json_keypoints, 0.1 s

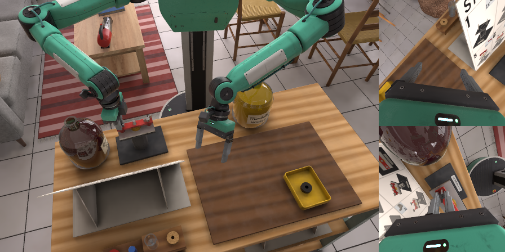R 577 -314 172, 0 -1 -100, -100 10 0, 14. L 723 13 200, 51 -18 -84, -66 -71 -25, 100. Base. Camera 1185 -39 975, -59 -2 -81, 2 100 -4
{"right": {"points": [576.6, -313.1, 291.7, 593.4, -315.9, 171.7, 559.9, -312.5, 171.7]}, "left": {"points": [661.3, 34.2, 300.4, 683.5, -29.9, 184.6, 762.4, 55.6, 214.8]}, "base": [0.0, 0.0, 0.000]}

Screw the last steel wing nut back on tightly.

{"right": {"points": [577.2, -312.0, 291.5, 607.8, -309.0, 171.5, 546.7, -316.8, 171.5]}, "left": {"points": [661.6, 34.3, 300.1, 683.8, -29.9, 184.3, 762.7, 55.6, 214.4]}}
